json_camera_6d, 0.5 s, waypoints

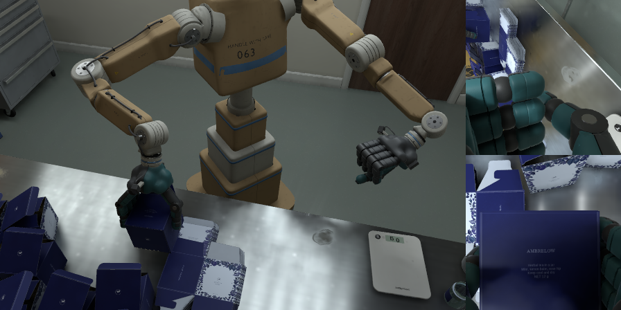R -246 191 1139, -7 93 36, -97 -15 19, 120, tips 0 -79 180, 43 67 183, 14 67 183, -14 67 183, -43 67 183. L 423 73 1218, -75 62 21, 56 44 70, 0, tips 0 0 181, 43 -9 145, 14 -9 145, -14 -9 145, -43 -9 145. Camera 1125, 0 -70 -72
{"right": {"position": [-0.246, 0.191, 1.139], "rotation": [-0.225, 0.332, -0.916, -0.972, -0.147, 0.186], "gripper": 0.120, "thumb": [0.000, -0.079, 0.180], "index": [0.043, 0.067, 0.183], "middle": [0.014, 0.067, 0.183], "ring": [-0.014, 0.067, 0.183], "little": [-0.043, 0.067, 0.183]}, "left": {"position": [0.423, 0.073, 1.218], "rotation": [-0.344, -0.649, 0.678, 0.562, 0.437, 0.703], "gripper": 0.000, "thumb": [0.000, 0.000, 0.181], "index": [0.043, -0.009, 0.145], "middle": [0.014, -0.009, 0.145], "ring": [-0.014, -0.009, 0.145], "little": [-0.043, -0.009, 0.145]}}

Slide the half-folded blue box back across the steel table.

{"right": {"position": [-0.312, 0.245, 1.172], "rotation": [-0.399, 0.314, -0.861, -0.895, -0.337, 0.292], "gripper": 0.105, "thumb": [0.000, -0.076, 0.181], "index": [0.043, 0.066, 0.183], "middle": [0.014, 0.066, 0.183], "ring": [-0.014, 0.066, 0.183], "little": [-0.043, 0.065, 0.183]}, "left": {"position": [0.432, 0.063, 1.216], "rotation": [-0.344, -0.653, 0.674, 0.565, 0.430, 0.705], "gripper": 0.000, "thumb": [0.000, 0.000, 0.181], "index": [0.043, -0.010, 0.145], "middle": [0.014, -0.009, 0.145], "ring": [-0.014, -0.009, 0.145], "little": [-0.043, -0.009, 0.145]}}
